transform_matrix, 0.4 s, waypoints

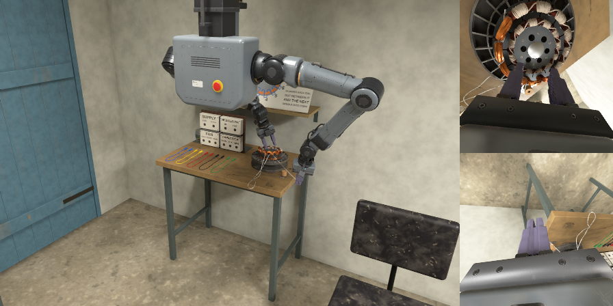R 200 -311 127, 26 27 -93, -40 90 15, 2. L 542 -12 140, 24 -23 -94, 66 -68 33, 44. Base. Camera -1244 -782 869, 80 47 -37, 50 -86 0
right matrix: -0.881 -0.399 0.255 0.200 -0.333 0.905 0.265 -0.311 -0.337 0.149 -0.930 0.127; gripper: 0.002
left matrix: 0.715 0.657 0.241 0.542 0.699 -0.676 -0.232 -0.012 0.010 0.334 -0.942 0.140; gripper: 0.044
base: 0.000 0.000 0.000

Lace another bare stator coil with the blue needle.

right matrix: -0.892 -0.447 0.069 0.124 -0.440 0.893 0.093 -0.379 -0.103 0.052 -0.993 0.127; gripper: 0.000
left matrix: 0.714 0.657 0.241 0.543 0.700 -0.676 -0.232 -0.012 0.011 0.334 -0.942 0.140
